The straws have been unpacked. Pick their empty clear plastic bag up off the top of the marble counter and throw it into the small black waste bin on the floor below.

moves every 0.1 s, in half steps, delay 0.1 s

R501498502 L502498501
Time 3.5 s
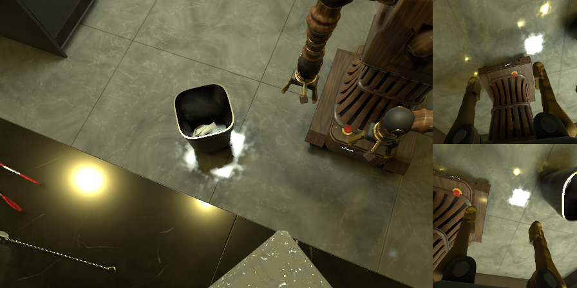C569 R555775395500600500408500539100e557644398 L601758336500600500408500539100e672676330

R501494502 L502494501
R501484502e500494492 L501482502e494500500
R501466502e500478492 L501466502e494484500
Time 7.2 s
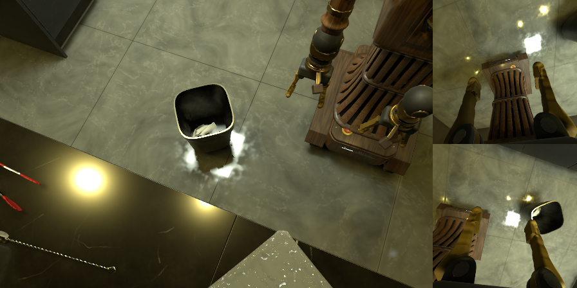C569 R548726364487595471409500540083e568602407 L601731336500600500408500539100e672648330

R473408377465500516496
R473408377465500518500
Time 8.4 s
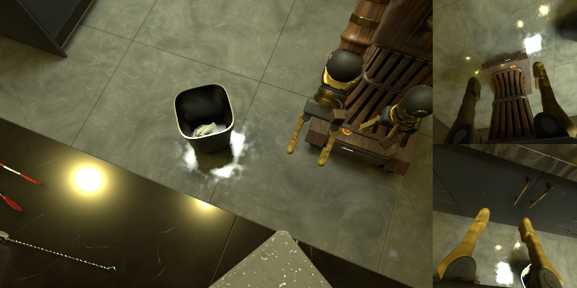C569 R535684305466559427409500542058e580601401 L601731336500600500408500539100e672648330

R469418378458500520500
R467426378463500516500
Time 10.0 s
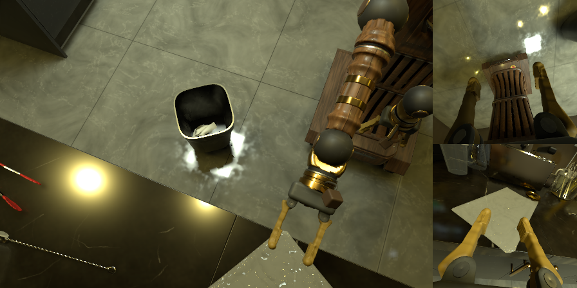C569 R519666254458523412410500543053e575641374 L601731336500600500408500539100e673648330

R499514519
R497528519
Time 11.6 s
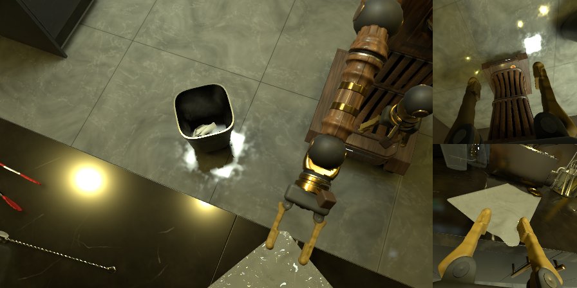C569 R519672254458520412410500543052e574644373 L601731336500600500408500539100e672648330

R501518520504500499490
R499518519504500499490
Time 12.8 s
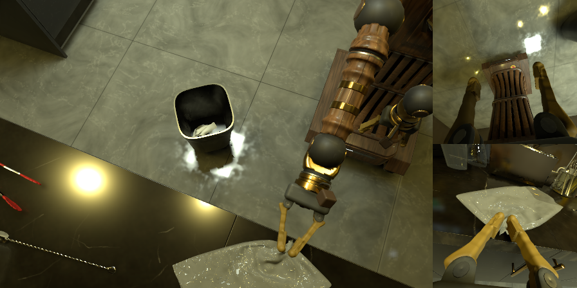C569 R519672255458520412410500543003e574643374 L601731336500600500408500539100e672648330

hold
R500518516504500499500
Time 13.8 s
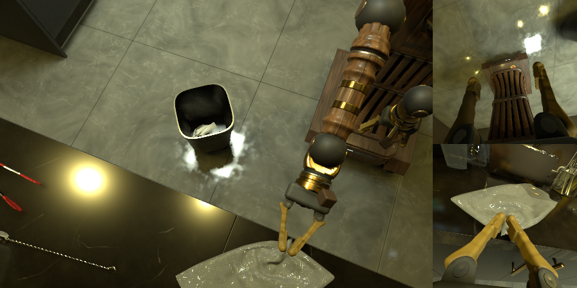C569 R519672255458521412410500543002e574641374 L601731336500600500408500539100e672648330

R506424585498504494500
R497440611497508488500
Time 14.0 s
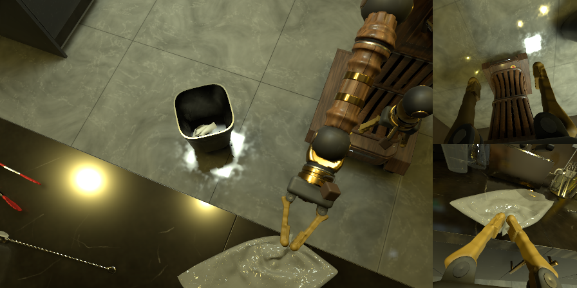C569 R520667258458521412410500543002e576634376 L601731336500600500408500539100e672648330

R489458636496510485500
R489472646497512482500
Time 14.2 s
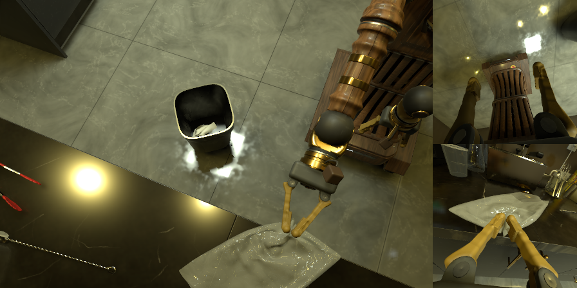C569 R520662265457521412411502545002e576624382 L601731336500600500408500539100e672648330

R487484653497512480500
R484488657497512480500
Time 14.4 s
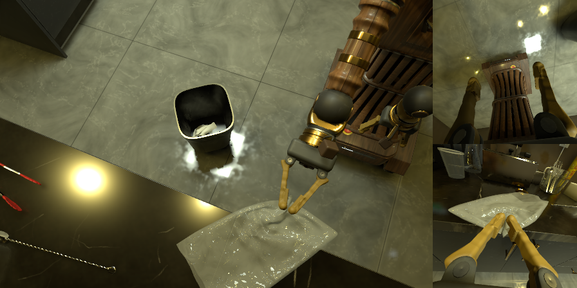C569 R519659276455522413412506547002e576614389 L601731336500600500408500539100e672648330

R482494658497512480500
R480498658496514478500
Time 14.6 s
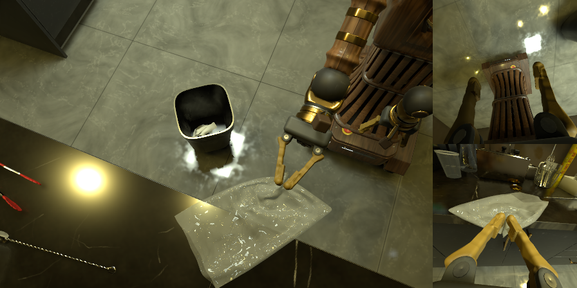C569 R517658288453523415414511550002e574606397 L601731336500600500408500539100e672648330

R478510657496514478500
R475520654496514478500
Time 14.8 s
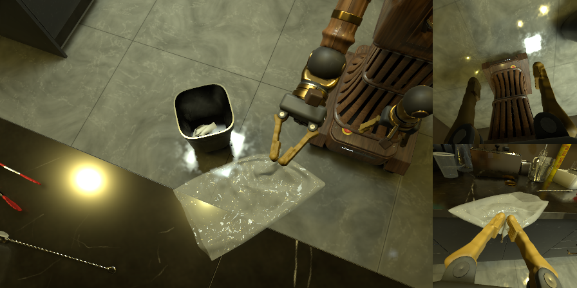C569 R516658300452525416416516553002e572601406 L601731336500600500408500539100e672648330

R471534648496516476500
R467546641495518472500
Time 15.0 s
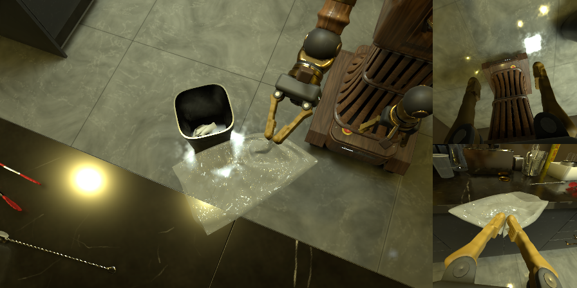C569 R514659311450527417419521555002e570597414 L601731336500600500408500539100e672648330

R467556633496522468500
R465566625494526462500
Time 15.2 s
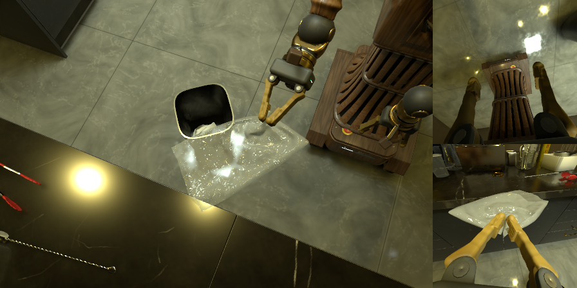C569 R511662322449529419424527558002e566596422 L601731336500600500408500539100e672648330

R463576618494528460500
R462584612493530458500
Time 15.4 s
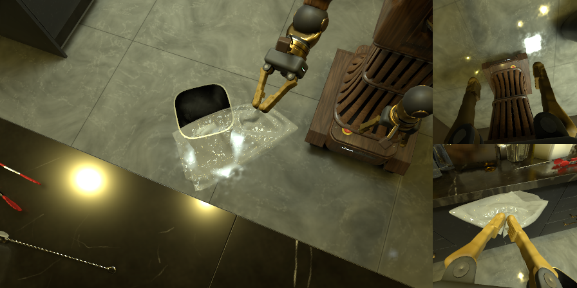C569 R509667332447533422430535562002e562596428 L601731336500600500408500539100e673648330

R461594608493530458500
R458602606493530458500
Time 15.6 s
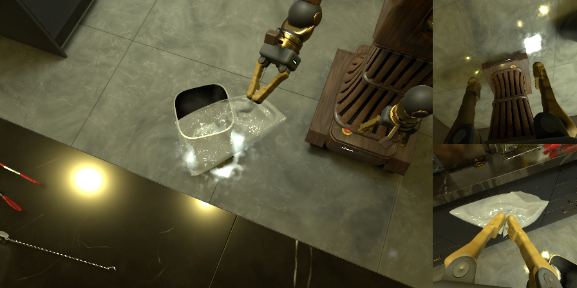C569 R506673340445537425439543566002e558597433 L601731336500600500408500539100e673648330

R458608605493528458500
R455612603491528459500
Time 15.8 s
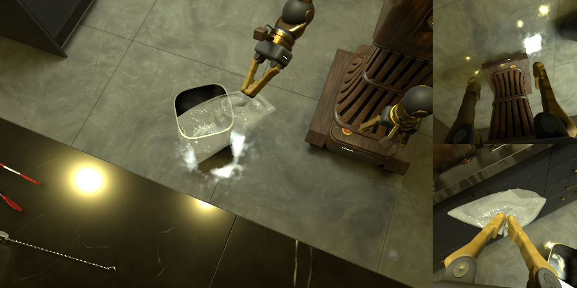C569 R503681348444542429450551570002e553600437 L601731336500600500408500539100e673648330

R457614603493528458500
R459614600493530458500
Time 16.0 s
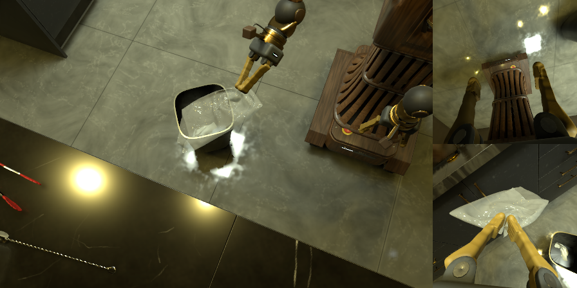C569 R499689356444547432461557572002e546604442 L601731336500600500408500539100e673648330

R459614602493530458500
R459614602491530459500
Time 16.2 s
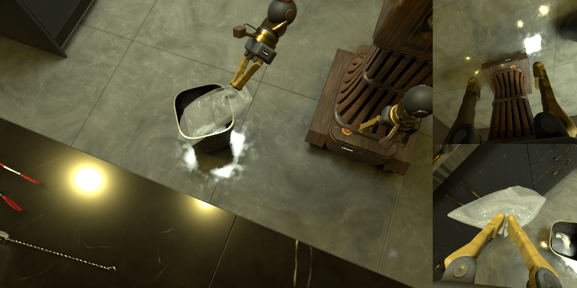C569 R496698363444552435473563573002e541609447 L601731336500600500408500539100e673648330

R459614602491528459500
R457614603493528458500e450582538
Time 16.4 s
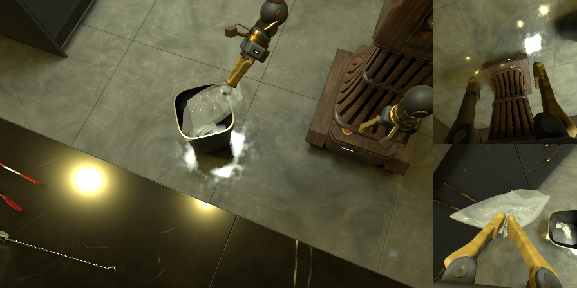C569 R492707371445557438486566573002e536615452 L601731336500600500408500539100e673648330

R459614602493528458500e458574522
R459612602493528458500e465566509
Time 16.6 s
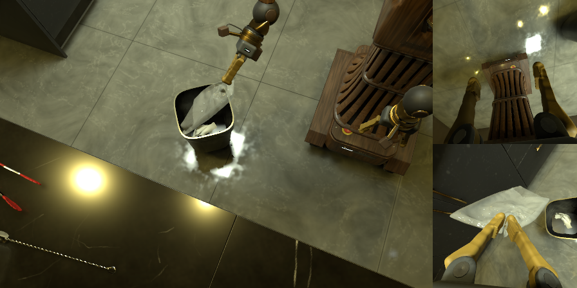C569 R489716378448562441500569572002e532622458 L601731336500600500408500539100e673648330

R460612604493530458500e467568509
R460612606493530458500e470574512
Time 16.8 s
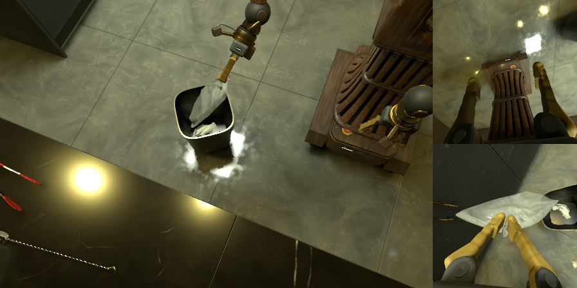C569 R486725385451566443513570570002e530627461 L601731336500600500408500539100e672648330

R461606604494528460500e472580518
R464598599495526464500e477580521
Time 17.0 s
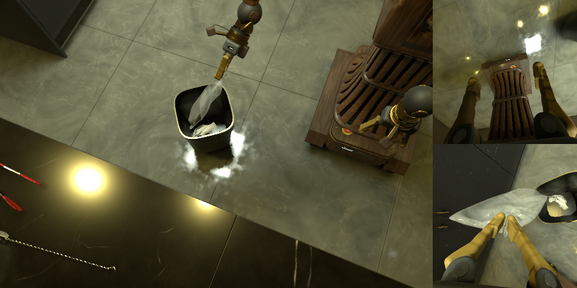C569 R482734393454570446526569568002e528632464 L601731336500600500408500539100e672648330

R470578582496522470500e482568517
R480560563498516478500e486554508
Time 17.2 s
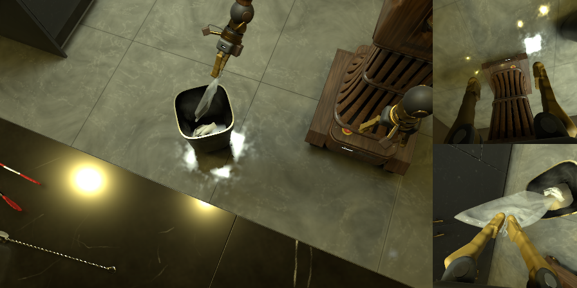C569 R479742400458574447537567564002e526638467 L601731336500600500408500539100e673648330

R489534542499510488500
hold
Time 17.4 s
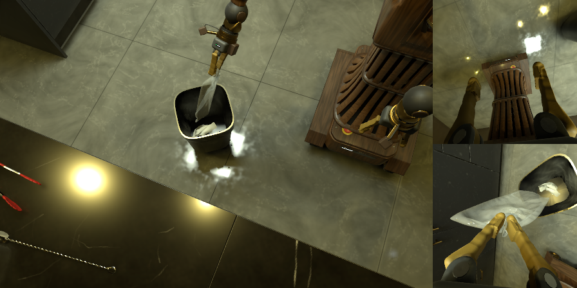C569 R477748405461577449546564562002e525643470 L601731336500600500408500539100e673648330

hold
R499496511
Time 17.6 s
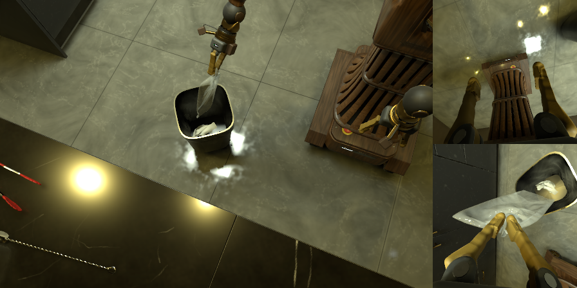C569 R476750407462577450548563561002e525645471 L601731336500600500408500539100e672648330

hold
hold
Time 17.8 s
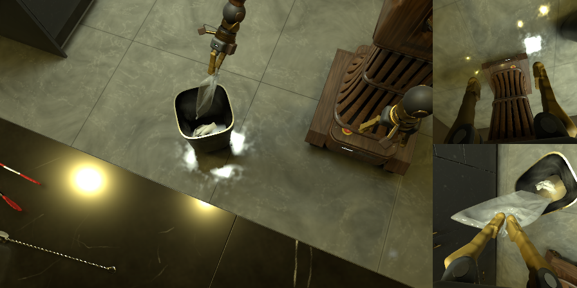C569 R476751407462578450549563560002e525645471 L601731336500600500408500539100e672648330

hold
hold
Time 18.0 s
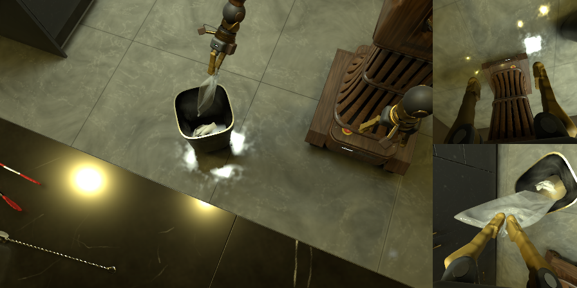C569 R476751407462578450549563560002e525645471 L601731336500600500408500539100e672648330

R498492509
hold
hold
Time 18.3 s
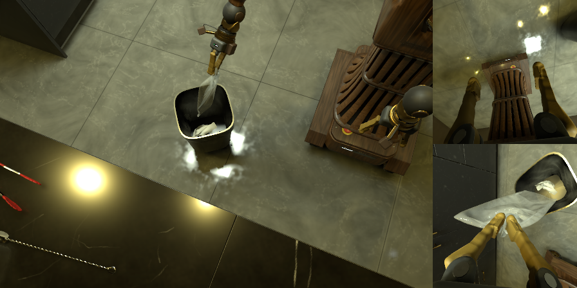C569 R476750407462578450549563560002e525645471 L601731336500600500408500539100e672648330

hold
hold
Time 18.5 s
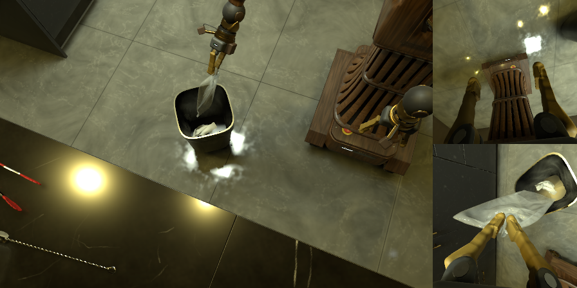C569 R476750407462578450549563561002e525645471 L601731336500600500408500539100e672648330

hold
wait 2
R497510511500500500500
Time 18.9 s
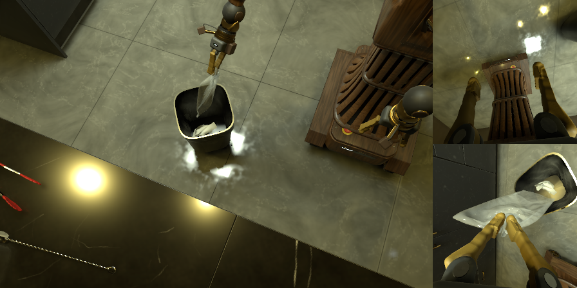C569 R476750407462578450549563561002e525645471 L601731336500600500408500539100e672648330

R493532512502500501500
R488570516
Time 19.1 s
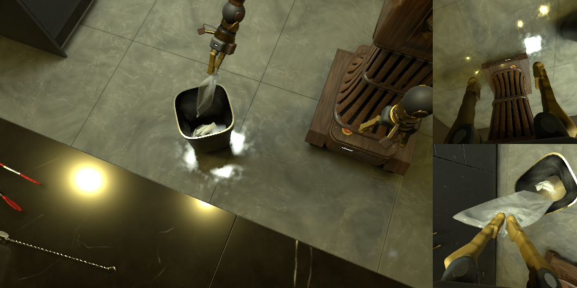C569 R476751407462577450548563560002e525645471 L601731336500600500408500539100e672648330

R487598522505502503500
R490592525
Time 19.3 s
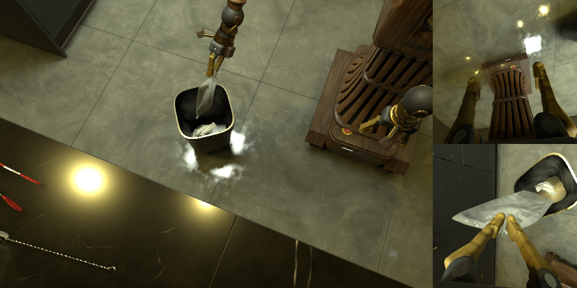C569 R475756407461578450548563561002e524649470 L601731336500600500408500539100e672648330

R493568529
R496542524
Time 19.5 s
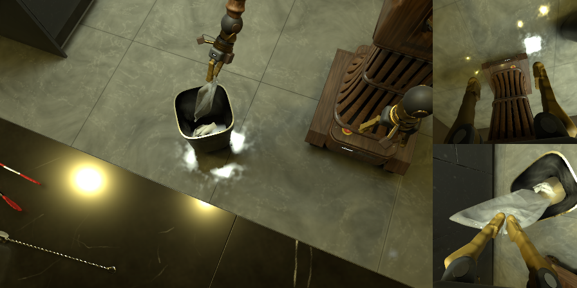C569 R473764407461578451548563561002e523657470 L601731336500600500408500539100e673648330

R499532519
R498528515500500500500
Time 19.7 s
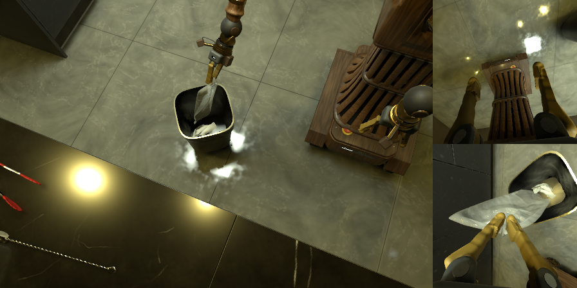C569 R473768407460578451548563561002e522661470 L601731336500600500408500539100e673648330

R507544542503498497500
R500526516498498499500
